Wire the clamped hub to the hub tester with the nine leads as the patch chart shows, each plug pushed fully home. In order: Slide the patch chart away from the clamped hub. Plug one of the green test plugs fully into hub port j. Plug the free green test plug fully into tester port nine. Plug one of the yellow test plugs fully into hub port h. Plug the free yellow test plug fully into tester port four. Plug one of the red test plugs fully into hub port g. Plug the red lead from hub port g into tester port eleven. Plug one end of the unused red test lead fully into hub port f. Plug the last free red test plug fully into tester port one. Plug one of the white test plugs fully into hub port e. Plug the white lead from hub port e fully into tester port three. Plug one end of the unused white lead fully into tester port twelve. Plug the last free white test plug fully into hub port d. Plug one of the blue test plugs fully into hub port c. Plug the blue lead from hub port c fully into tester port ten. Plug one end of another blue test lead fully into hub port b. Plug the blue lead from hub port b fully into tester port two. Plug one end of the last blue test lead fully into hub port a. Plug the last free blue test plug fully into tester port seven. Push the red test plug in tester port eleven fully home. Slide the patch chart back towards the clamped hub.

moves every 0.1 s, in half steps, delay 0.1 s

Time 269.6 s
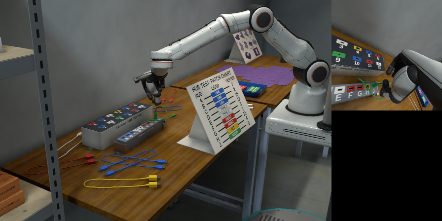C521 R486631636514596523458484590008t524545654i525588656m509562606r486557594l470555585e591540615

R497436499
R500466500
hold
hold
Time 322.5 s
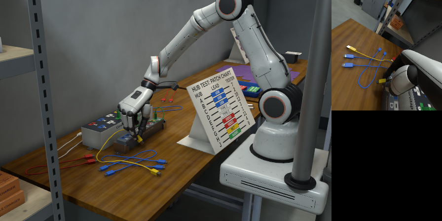C521 R470648581498600500425499434001t514546676i524574677m509564589r486561579l469559573e559521555

R480376535508548509500
R478370546511558509500
R483374553514560510500
R487386552514556510500
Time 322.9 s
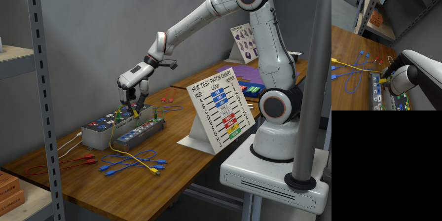C521 R466622590493599508406497466002t514546676i524574677m509564589r486561579l469559573e575513542

R495408547514548507500
R500422546515544504500
R503434544515540504500
R507454539516536502500
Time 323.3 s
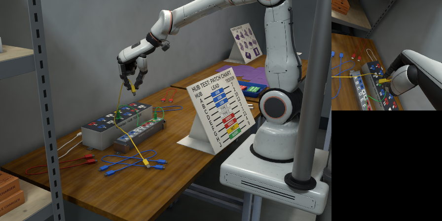C521 R465602601493598520400493501002t514546676i524574677m509564589r486561579l469559573e583510535

R509468538516534502500
R509470538516534502500
R513488537516532499500
R516510535515530497500
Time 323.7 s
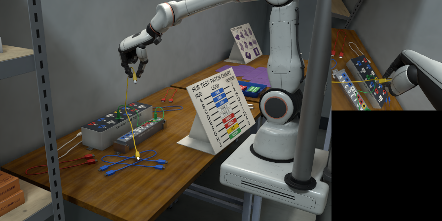C521 R467594610498595530404490526002t514546676i524574677m509564589r486561579l469559573e586510533

R518530534515530497500
R518534534515528497500
R520540533517526496500
R521556532517526496500
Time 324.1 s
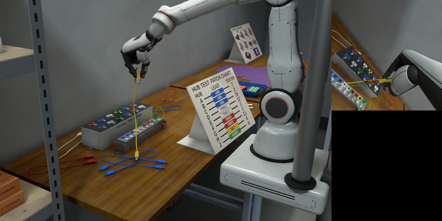C521 R471600617507592537412488545002t514546676i524574677m509564589r486561579l469559573e583510534

R522570529516524494500
R523578528517522493500
R527594530519524492500
R530610530519526492500
